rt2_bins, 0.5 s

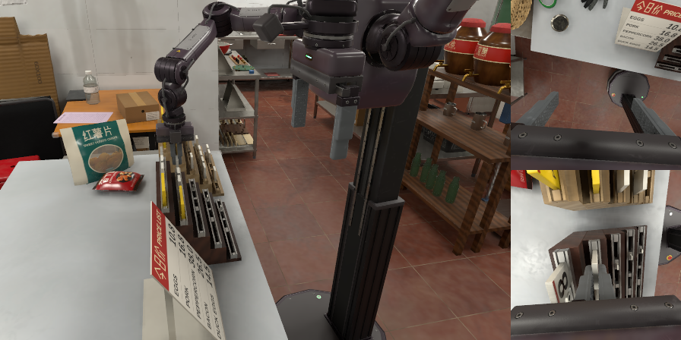R 515 -210 209, 0 0 -100, -99 11 0, 7. L 406 453 547, 0 0 -100, 0 -100 0, 110. Base. Camera 664 895 743, -31 -83 -46, -94 34 3

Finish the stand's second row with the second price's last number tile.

0 128 128 119 128 128 128 255 128 128 128 128 128 128 0 128 128 128
